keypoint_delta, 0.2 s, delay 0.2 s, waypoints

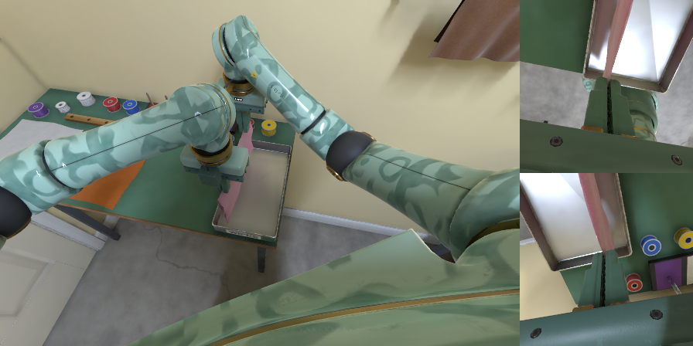R -40 434 420, 0 100 0, -98 0 22, 2. L -79 435 244, 0 100 0, 98 -1 -21, 2. Base. Head -20 57. Camera 595, 0 84 54, 100 0 0

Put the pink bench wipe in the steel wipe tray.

R500512501496500499504500497 L500510500496500501504500499 B500500500 E500500
